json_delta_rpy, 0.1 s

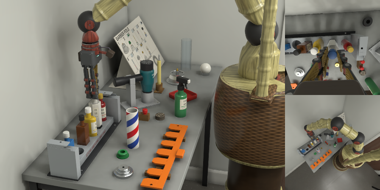R 574 407 185, 0 1 -100, 17 -99 -1, 26. Camera -294 1675 874, 42 -81 -42, -89 -45 -2

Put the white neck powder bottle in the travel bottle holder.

{"arm": {"position": {"x": 0.0, "y": 0.2, "z": -2.3}, "grip": 0.01}}
